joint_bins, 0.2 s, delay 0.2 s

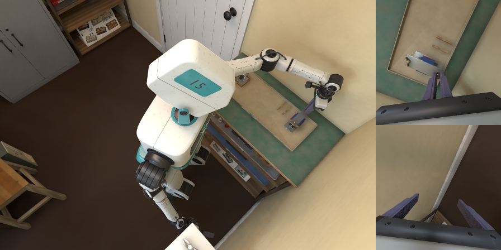R joints -10 0 24 52 -107 27 8, 344 -300 412, 62 14 -77, -78 11 -61, 128. L joints 88 49 -86 51 -92 91 -167, 573 466 891, 1 0 -100, -18 98 0, 11. Torso joints 328. Base. Camera 257 -356 2038, -18 37 -91, 90 44 0

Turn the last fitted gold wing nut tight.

128 128 128 128 128 128 128 255 127 128 130 129 127 128 206 76 128 128 128 128
